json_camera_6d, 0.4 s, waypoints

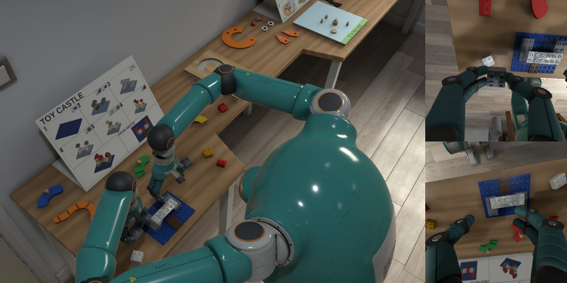R -137 144 1255, 1 65 76, -69 55 -47, 69, tips 0 -47 145, 12 39 146, -12 38 146. L -225 256 1161, -1 64 77, 61 -61 51, 26, tips 0 22 145, 12 -20 147, -12 -21 146. Base. Camera 1195, 1 -64 -77
{"right": {"position": [-0.137, 0.144, 1.255], "rotation": [0.721, 0.522, -0.456, -0.693, 0.549, -0.468], "gripper": 0.069, "thumb": [0.000, -0.047, 0.145], "index": [0.012, 0.039, 0.146], "middle": [-0.012, 0.038, 0.146]}, "left": {"position": [-0.225, 0.256, 1.161], "rotation": [-0.796, -0.471, 0.381, 0.606, -0.612, 0.509], "gripper": 0.026, "thumb": [0.000, 0.022, 0.145], "index": [0.012, -0.020, 0.147], "middle": [-0.012, -0.021, 0.146]}, "base": [0.000, 0.000, 0.000]}

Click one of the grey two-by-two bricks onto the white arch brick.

{"right": {"position": [-0.077, 0.070, 1.291], "rotation": [0.616, 0.596, -0.515, -0.787, 0.472, -0.396], "gripper": 0.045, "thumb": [0.000, -0.032, 0.145], "index": [0.012, 0.031, 0.146], "middle": [-0.012, 0.030, 0.146]}, "left": {"position": [-0.215, 0.214, 1.236], "rotation": [-0.796, -0.469, 0.383, 0.606, -0.615, 0.505], "gripper": 0.011, "thumb": [0.000, 0.005, 0.139], "index": [0.012, -0.007, 0.142], "middle": [-0.012, -0.008, 0.142]}, "base": [-0.001, -0.001, -0.001]}
